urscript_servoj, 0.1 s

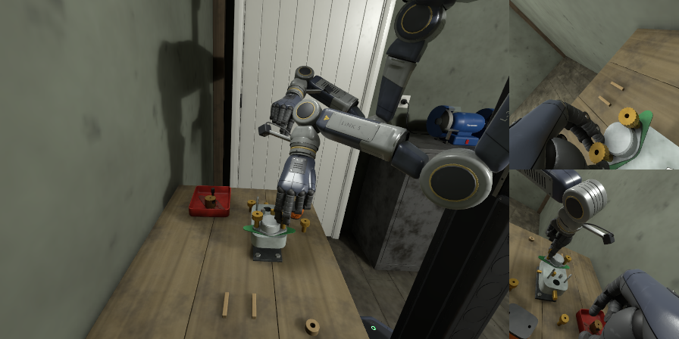R joints 42 12 -3 100 60 -110 -76, 396 -257 227, 16 27 -95, 48 82 31, 10, tips 15 29 125, 15 65 125, 6 43 74, -10 40 66, -21 39 59. L joints -37 24 -9 71 -31 -110 109, 426 37 114, 0 0 -100, -33 -94 0, 18, tips 15 -30 124, 24 -64 125, 6 -63 125, -10 -40 65, -21 -39 59. Torso joints 785. Base. Camera 534 518 430, -6 -92 -39, -100 4 6
servoj([0.7413, 0.2123, -0.0475, 1.7478, 1.0449, -1.9177, -1.3334]) # right
rq_move(227) # right
set_thumb([0.015, 0.029, 0.125]) # right
set_index([0.015, 0.065, 0.125]) # right
set_middle([0.006, 0.043, 0.074]) # right
set_ring([-0.010, 0.040, 0.066]) # right
set_little([-0.021, 0.039, 0.059]) # right
servoj([-0.6467, 0.4221, -0.1613, 1.2460, -0.5477, -1.9172, 1.8990]) # left
rq_move(207) # left
set_thumb([0.015, -0.030, 0.124]) # left
set_index([0.024, -0.064, 0.125]) # left
set_middle([0.006, -0.063, 0.125]) # left
set_ring([-0.010, -0.040, 0.065]) # left
set_little([-0.021, -0.039, 0.059]) # left
set_torso([0.785])
set_base([0.000, 0.000, 0.0000])

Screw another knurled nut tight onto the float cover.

rq_move(228) # right
set_thumb([0.015, 0.028, 0.125]) # right
set_middle([0.006, 0.044, 0.074]) # right
set_little([-0.021, 0.038, 0.059]) # right
servoj([-0.5750, 0.2827, -0.2391, 1.4286, -0.5834, -1.7318, 1.5662]) # left
rq_move(249) # left
set_thumb([0.017, -0.051, 0.117]) # left
set_index([0.022, -0.053, 0.122]) # left
set_middle([0.006, -0.053, 0.121]) # left
set_ring([-0.010, -0.040, 0.062]) # left
set_little([-0.021, -0.039, 0.056]) # left
set_base([0.000, 0.000, 0.0001])
